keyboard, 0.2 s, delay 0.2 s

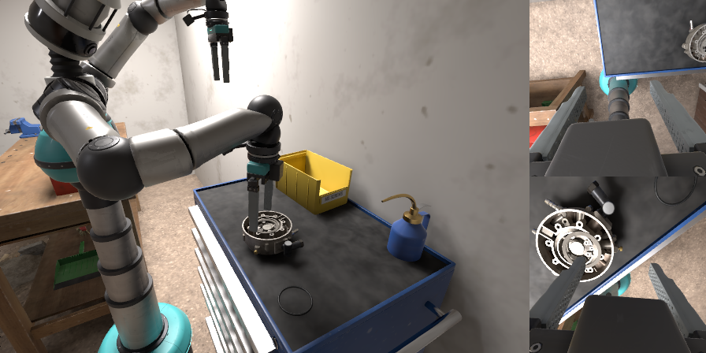R -12 330 509, -5 100 1, -34 -1 -94, 80. L -134 63 867, 0 100 0, 46 0 -89, 80. Camera 461, 0 42 91, 100 1 0

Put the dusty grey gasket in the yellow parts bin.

R> d1 f3 w9 l1
